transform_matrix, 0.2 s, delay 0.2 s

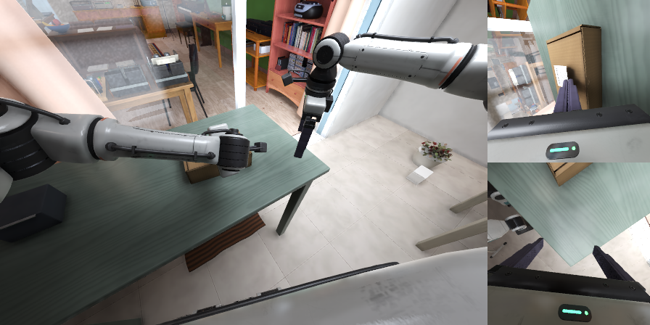R 522 -294 931, 0 0 -100, 87 -49 0, 127. L 557 -10 909, 74 12 -66, -65 -11 -75, 0. Base. Head -12 49. Camera 147 -17 1298, 65 -14 -75, -21 -98 0
right matrix: 0.493 0.870 -0.003 0.522 0.870 -0.493 0.002 -0.294 0.001 -0.003 -1.000 0.931; gripper: 0.127
left matrix: 0.161 -0.651 0.742 0.557 -0.987 -0.106 0.121 -0.010 0.000 -0.751 -0.660 0.909; gripper: 0.000
base: 0.000 0.000 0.000
head: -0.209 0.849

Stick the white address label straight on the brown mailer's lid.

right matrix: 0.493 0.870 -0.002 0.521 0.870 -0.493 0.002 -0.294 0.001 -0.002 -1.000 0.931
left matrix: 0.161 -0.734 0.660 0.514 -0.987 -0.116 0.111 0.036 -0.005 -0.669 -0.743 0.968; gripper: 0.040
head: -0.211 0.849
